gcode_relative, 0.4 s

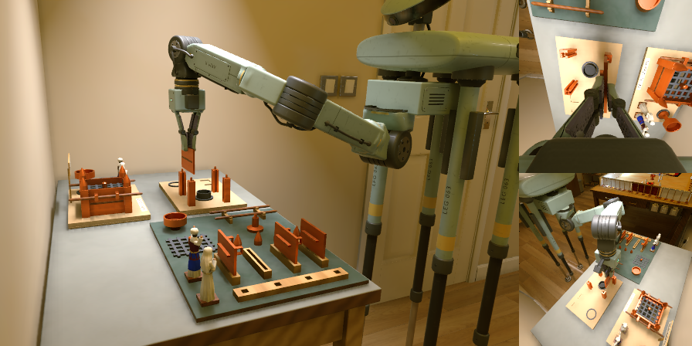R 717 -221 178, -1 0 -100, 100 8 -1, 4. Base. Camera 1008 834 383, -42 -87 -25, -90 43 3

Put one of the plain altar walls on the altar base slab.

G91 G1 X1.1 Y-9.3 Z-15.0 A0.4 B0.2 C-4.2 S0.3
